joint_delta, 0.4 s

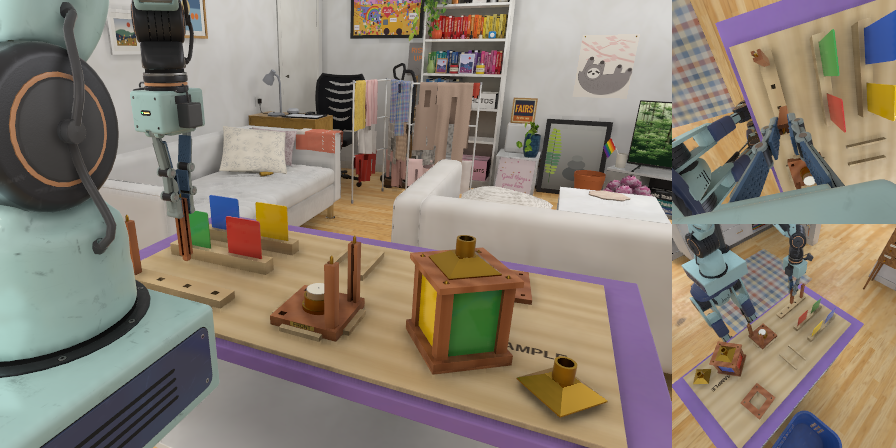R joints -7 24 27 115 -16 44 -47, 406 215 168, 0 0 -100, 100 0 0, 15. Torso joints 403. Base. Camera -166 -337 406, 85 40 -34, 42 -91 0

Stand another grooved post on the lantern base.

R611493483528505476375485
